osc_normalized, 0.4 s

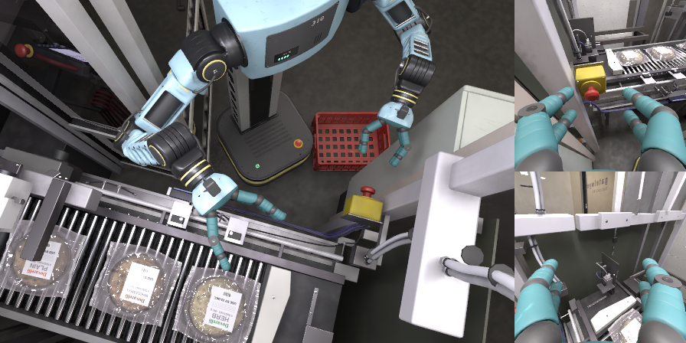R 492 -350 1351, 96 20 -18, 21 -98 4, 112, tips 19 -66 131, 19 66 131, -19 66 131, -19 -66 131. L 456 46 1127, 55 -72 -43, -81 -58 -7, 66, tips 19 38 131, 19 -43 131, -19 -43 131, -19 43 131. Camera 525 -363 2010, -20 12 -97, 49 87 1

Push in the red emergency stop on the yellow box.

[0.000, 0.000, 0.000, 0.000, 0.000, 0.000, -1.00, 0.000, 0.000, 0.000, 0.000, 0.000, 0.000, 0.000, 0.000, 0.000, 0.000, 0.000, 0.000, 0.083, -0.009, -0.340, -0.047, 0.032, 0.195, 0.08, 0.000, -0.037, 0.000, 0.000, 0.032, 0.000, 0.000, 0.032, 0.000, 0.000, -0.034, 0.000]
